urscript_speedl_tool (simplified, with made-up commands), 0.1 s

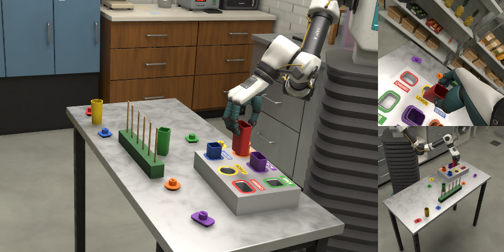R 174 470 1218, 1 100 1, -90 1 -43, 23, tips 15 27 124, 24 64 126, 6 65 125, -10 42 56, -22 42 51. Base. Camera 641, 3 36 93, 100 -7 0

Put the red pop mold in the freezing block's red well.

speedl(in_tool([0.221, 0.071, 0.023, -0.01, 0.06, 0.13]), a=5)
rq_move(232)
set_thumb([0.000, 0.000, 0.000])
set_index([0.000, 0.000, 0.000])
set_middle([0.000, 0.000, 0.000])
set_ring([0.000, 0.000, 0.000])
set_little([0.000, 0.000, 0.000])
set_base([0.000, 0.000, 0.00])
